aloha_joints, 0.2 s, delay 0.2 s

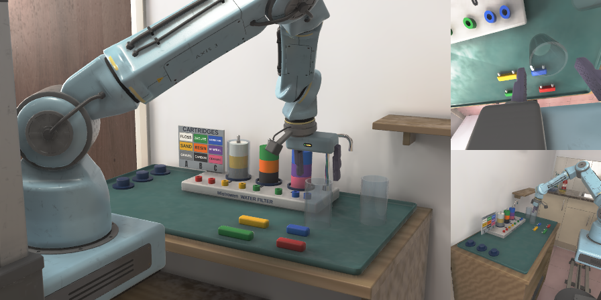R joints 55 56 53 103 130 -49 -138, 579 -182 127, 19 0 -98, 0 -100 0, 72. Torso joints 537. Base. Camera -558 -664 445, 84 50 -22, 51 -86 0
[0.952, 0.969, 0.919, 1.802, 2.269, -0.861, -2.404, 1.00, 0.537, 0.000, 0.000, 0.000]

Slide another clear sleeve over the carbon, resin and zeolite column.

[0.929, 1.009, 0.888, 1.788, 2.220, -0.833, -2.387, 1.00, 0.537, 0.000, 0.000, 0.000]
